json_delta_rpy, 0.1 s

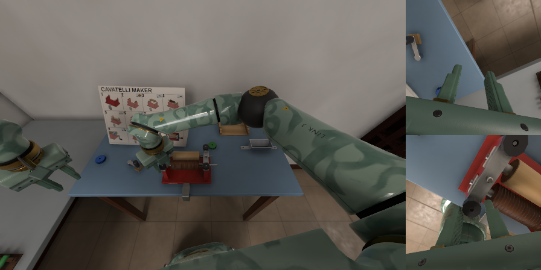R 428 85 123, 1 -1 -100, 54 -84 1, 34. L 386 351 197, 0 -1 -100, -62 79 -1, 36. Base. Camera 144 -15 590, 66 -13 -74, -19 -98 0

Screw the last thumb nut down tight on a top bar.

{"right": {"position": {"x": -0.6, "y": 0.1, "z": -0.3}, "rotation": {"roll": -0.3, "pitch": 0.0, "yaw": 12.1}}}
